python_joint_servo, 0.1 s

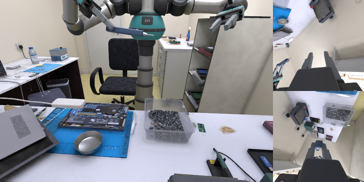R joints 45 50 -20 108 95 -81 132, 446 -128 446, 31 72 -62, -94 15 -29, 19. L joints 43 87 -48 116 -66 16 -47, 480 236 451, 76 -57 -31, 64 71 28, 33. Torso joints 364. Camera 992 -1 472, -89 -6 -46, -7 100 1
right.servo_j([0.780, 0.865, -0.349, 1.889, 1.650, -1.410, 2.307])
right.gripper.move(0.019)
left.servo_j([0.745, 1.523, -0.843, 2.033, -1.144, 0.281, -0.825])
left.gripper.move(0.033)
torso.move(0.364)

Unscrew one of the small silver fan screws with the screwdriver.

right.servo_j([0.737, 0.891, -0.342, 1.909, 1.631, -1.403, 2.137])
right.gripper.move(0.001)
